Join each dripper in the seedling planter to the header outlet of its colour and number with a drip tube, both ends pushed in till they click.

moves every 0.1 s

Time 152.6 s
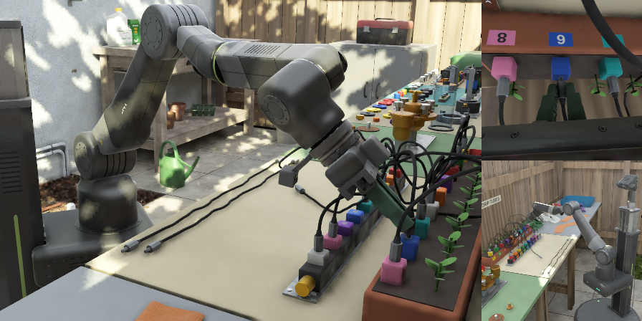C516 R559571418568569477532500595012e470513509

R500521501
R500526500
R500528500
R500526501
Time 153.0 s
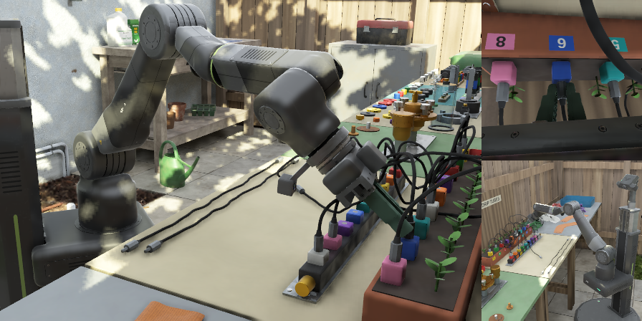C516 R559573418570567476532501595012e470513509

R500521501
R500513501
R500505501
R500498501
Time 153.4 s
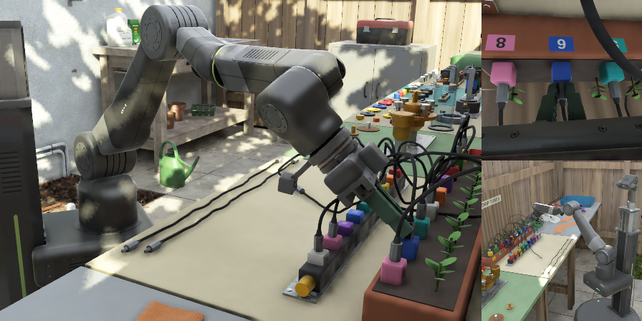C516 R560573418568569477532500595012e470513509

R500496501
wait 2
R499497501500500500512
R499498501
R499499501
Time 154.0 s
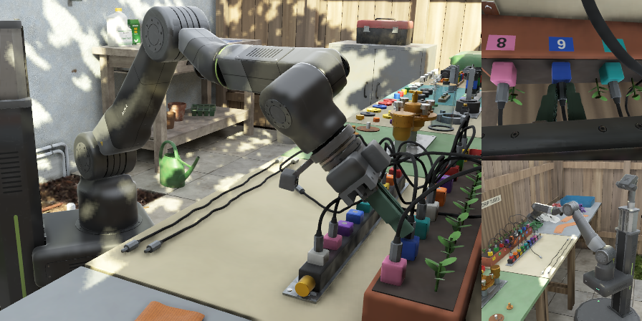C516 R560573418567571478532500595012e471514509

hold
R497497502
R493493503
R489486506501501501500
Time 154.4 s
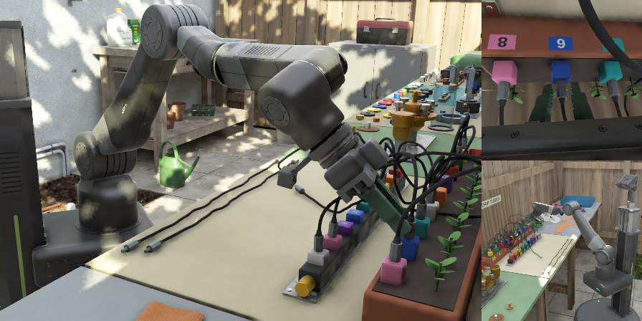C516 R558572418567571478532500595024e470513510

R485479510502502502500
R480471518504503505500
R477464525508505508500
R476464534511508511500
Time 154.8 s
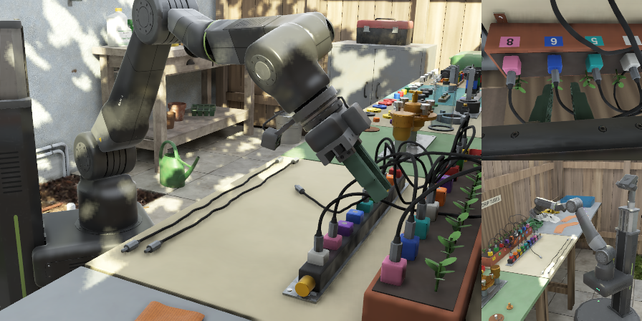C516 R551560425561577480536496593024e465505516

R476469542513509513500
R476478550514509515500
R477487554515510515500
R478498559516510515500
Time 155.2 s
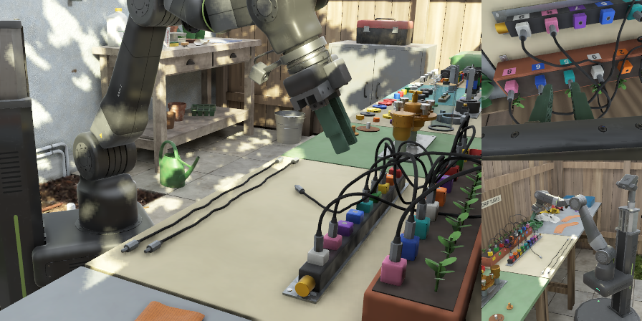C516 R541550445542590489551487585024e461498527

R479505562516510515500
R481509563515510516500
R484510564515510516500
R491513563515510515500
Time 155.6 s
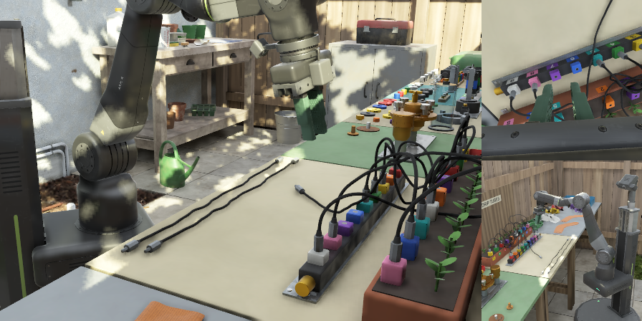C516 R533553467523597502564483575024e458493537

R498516562516510515500
R506520562516509515500
R511523562516509515500
R513524562516510515500
